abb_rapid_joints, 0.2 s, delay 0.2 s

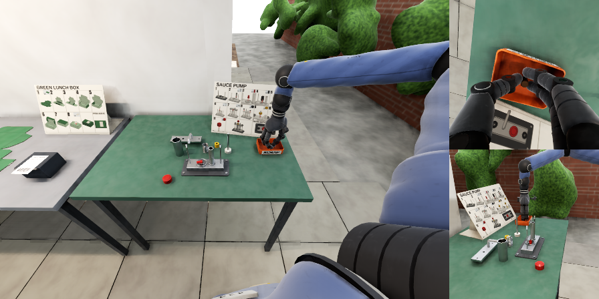R joints 121 63 -132 109 -74 9 46, 673 -512 37, -1 0 -100, 9 100 0, 3, tips 0 -14 176, 15 6 176, -15 15 179. Torso joints 607. Camera 134 -38 609, 69 -26 -67, -36 -93 0
MoveAbsJ [121.3,63.3,-131.7,108.6,-73.7,8.5,46.4], vmax, fine, tool0;
g_MoveTo 2.5;
Set_thumb [0.0,-14.4,176.5];
Set_index [15.2,6.0,176.1];
Set_middle [-15.2,15.2,178.5];
Set_torso [606.5];

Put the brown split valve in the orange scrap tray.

MoveAbsJ [121.1,63.4,-131.7,108.8,-73.4,8.1,46.5], vmax, fine, tool0;
g_MoveTo 0.0;
Set_thumb [0.0,-12.4,175.5];
Set_index [15.2,9.0,177.1];
Set_middle [-15.2,8.2,176.5];
